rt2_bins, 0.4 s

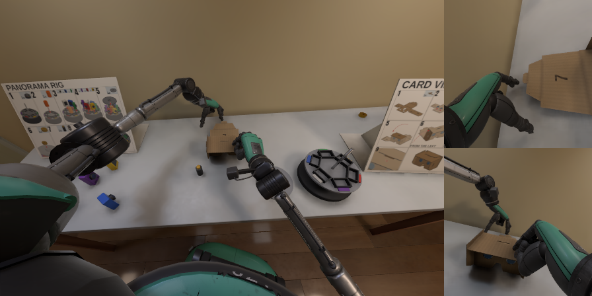R 481 89 89, 44 56 -71, 81 10 58, 0, tips 21 44 80, 17 49 125, 6 43 75, -10 40 66, -22 39 60. L 647 238 34, -7 5 -100, -77 64 9, 96, tips 15 10 124, 24 -101 126, 6 -103 125, -10 -40 66, -22 -39 59. Base. Camera 132 22 508, 60 20 -78, 27 -96 -4

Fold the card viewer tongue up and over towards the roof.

0 128 128 128 128 128 128 255 128 128 128 128 126 127 128 128 128 128 128 128 128 128 128 126 124 127 128 128 124 0 128 128 128 128 128 128 128 128 128 128 128 128 128 128 128 128 128 128
